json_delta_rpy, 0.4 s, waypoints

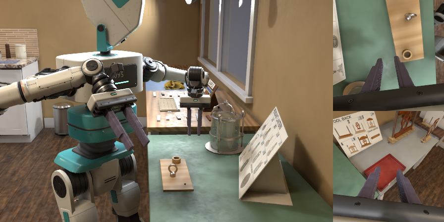R 562 -292 342, 76 -6 -64, -7 -100 0, 42. L 309 285 168, 0 1 -100, -74 -67 0, 30. Base. Camera 1220 -905 682, -65 71 -27, 74 67 1

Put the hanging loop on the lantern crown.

{"right": {"position": {"x": 0.2, "y": -0.1, "z": 0.0}, "rotation": {"roll": 0.0, "pitch": 0.0, "yaw": 0.1}}, "left": {"position": {"x": 4.4, "y": -89.2, "z": -34.3}, "rotation": {"roll": -0.6, "pitch": -0.2, "yaw": 45.4}}}
